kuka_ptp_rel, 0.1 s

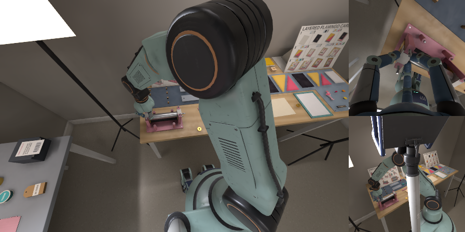R joints -37 28 104 -7 42 132, 377 299 110, 0 1 -100, 0 -100 -1, 20, tips 0 -24 148, 12 9 147, -12 9 147. Torso joints 267. Base. Camera 37 201 694, 47 -7 -88, -14 -99 0

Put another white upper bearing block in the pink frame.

GRIP(23.8)
SET_thumb({thumb_x 0.0, thumb_y -11.4, thumb_z 2.7})
SET_index({index_x 4.3, index_y 6.7, index_z 2.2})
SET_middle({middle_x -3.8, middle_y 6.7, middle_z 2.0})
